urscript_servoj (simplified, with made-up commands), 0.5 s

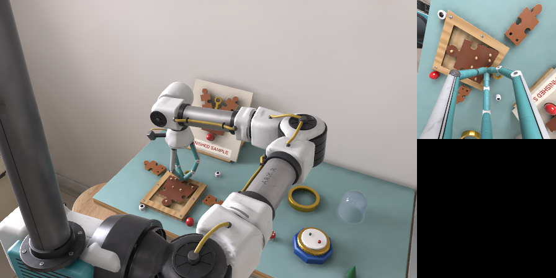R joints 98 20 -96 107 90 -85 96, 543 40 857, 0 -1 -100, 99 -16 0, 0, tips 0 -4 200, 4 3 200, -6 3 200. Torso joints 285. Camera -223 -326 1671, 74 27 -62, 33 -94 -1
servoj([1.7022, 0.3497, -1.6775, 1.8607, 1.5767, -1.4782, 1.6714])
rq_move(255)
set_thumb([0.000, -0.004, 0.200])
set_index([0.004, 0.003, 0.200])
set_middle([-0.006, 0.003, 0.200])
set_torso([0.285])

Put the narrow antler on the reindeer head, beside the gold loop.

servoj([1.7561, 0.4537, -1.6350, 1.9556, 1.6489, -1.5483, 1.5191])
rq_move(177)
set_thumb([0.000, -0.033, 0.199])
set_index([0.029, 0.016, 0.200])
set_middle([-0.028, 0.017, 0.200])
